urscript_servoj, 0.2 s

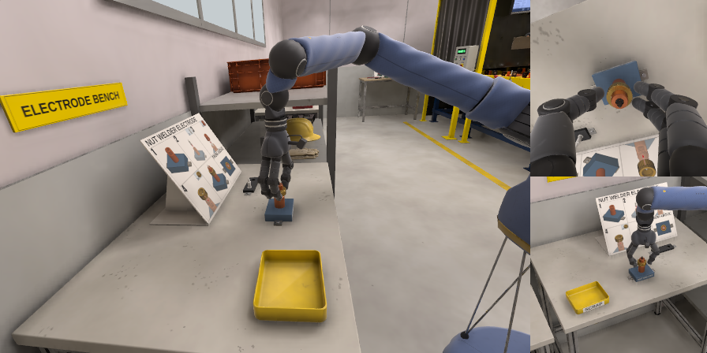R joints 120 24 -112 88 -83 27 86, 838 -119 85, 0 1 -100, 44 90 1, 48, tips 0 -36 177, 15 35 178, -15 35 178. Torso joints 455. Base. Camera 813 608 425, 8 -92 -38, -100 -6 -8
servoj([2.1007, 0.4216, -1.9495, 1.5289, -1.4403, 0.4781, 1.5079])
rq_move(174)
set_thumb([0.000, -0.036, 0.177])
set_index([0.015, 0.035, 0.178])
set_middle([-0.015, 0.035, 0.178])
set_torso([0.455])
set_base([0.000, 0.000, 0.0000])

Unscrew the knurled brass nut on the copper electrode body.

servoj([2.1179, 0.4151, -1.9810, 1.5336, -1.4134, 0.4938, 1.8822])
set_index([0.015, 0.034, 0.178])
set_base([0.000, 0.000, 0.0001])
